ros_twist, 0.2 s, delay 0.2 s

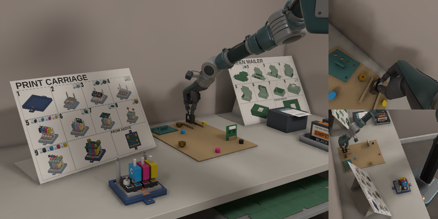R 550 -585 71, 1 0 -100, 88 -48 1, 0, tips 15 38 124, 16 56 125, 6 44 66, -9 38 59, -21 40 53. Base. Camera 53 692 445, 42 -87 -26, -90 -44 1

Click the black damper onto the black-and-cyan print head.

twist: {linear: {x: -0.025, y: 0.228, z: 0.052}, angular: {x: 0.01, y: 0.01, z: -0.02}}
gripper: {position: 0.000}
thumb: {thumb_x: 0.000, thumb_y: 0.000, thumb_z: 0.000}
index: {index_x: 0.000, index_y: 0.000, index_z: 0.000}
middle: {middle_x: 0.000, middle_y: 0.000, middle_z: 0.000}
ring: {ring_x: 0.000, ring_y: 0.000, ring_z: 0.000}
little: {little_x: 0.000, little_y: 0.000, little_z: 0.000}
cmd_vel: {linear: {x: 0.000, y: 0.000}, angular: {z: 0.00}}
